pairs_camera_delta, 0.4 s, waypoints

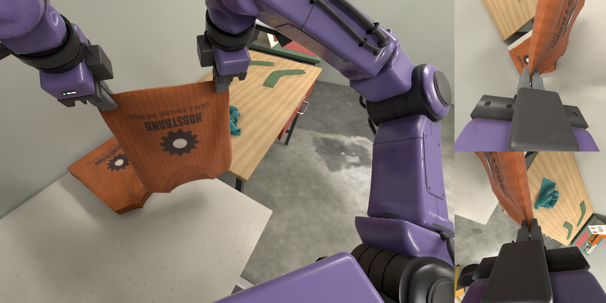R -15 -147 392, -13 23 96, -26 -95 19, 8. L -232 -98 348, -14 22 96, 26 95 -18, 8. Base. Head -17 50. Camera 649, 0 -64 -76

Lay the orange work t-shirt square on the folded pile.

R: position x=+1 y=+0 z=-1 rotation rx=+0.4 ry=+0.0 rz=+0.0 grip=-1 | L: position x=+0 y=+0 z=-1 rotation rx=+0.1 ry=-0.1 rz=-0.1 grip=-1 | base forward=+26 left=+2 turn_left=+8.5
